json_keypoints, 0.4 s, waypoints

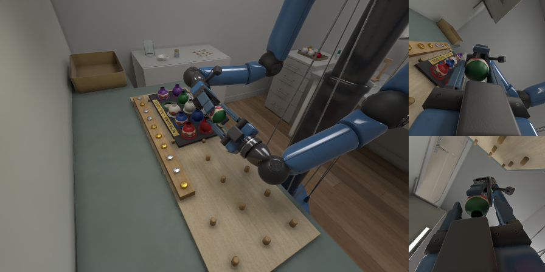R 473 -180 185, 33 94 -10, -69 17 -71, 75. L 474 -175 184, -7 -98 17, -68 17 71, 52. Base. Camera 836 130 511, -53 -53 -66, -74 67 7
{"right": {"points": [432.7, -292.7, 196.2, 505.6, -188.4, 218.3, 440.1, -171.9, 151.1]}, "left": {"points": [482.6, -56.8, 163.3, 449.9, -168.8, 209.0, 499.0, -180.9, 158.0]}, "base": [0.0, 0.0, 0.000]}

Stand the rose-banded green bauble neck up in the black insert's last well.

{"right": {"points": [432.6, -293.3, 196.2, 495.9, -186.6, 208.3, 449.6, -175.0, 160.8]}, "left": {"points": [482.5, -56.7, 163.5, 451.1, -169.0, 207.8, 497.6, -180.5, 159.5]}, "base": [0.0, -0.2, 0.000]}
